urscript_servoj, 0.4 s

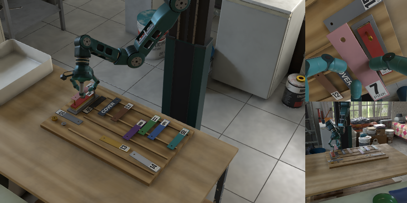R joints 42 30 94 38 -104 129, 470 -258 127, 0 1 -100, -90 -44 0, 37, tips 0 -25 136, 27 16 137, -21 12 136. Torso joints 720. Base. Camera 1652 707 1326, -69 -35 -64, -48 88 3
servoj([0.7294, 0.5301, 1.6465, 0.6699, -1.8149, 2.2441])
rq_move(191)
set_thumb([0.000, -0.025, 0.136])
set_index([0.027, 0.016, 0.137])
set_middle([-0.021, 0.012, 0.136])
set_torso([0.720])
set_base([0.000, 0.000, 0.0000])

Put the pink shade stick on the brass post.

servoj([0.7614, 0.5235, 1.6421, 0.6759, -1.8257, 2.2153])
rq_move(216)
set_thumb([0.000, -0.024, 0.135])
set_index([0.023, 0.013, 0.135])
set_middle([-0.020, 0.011, 0.135])
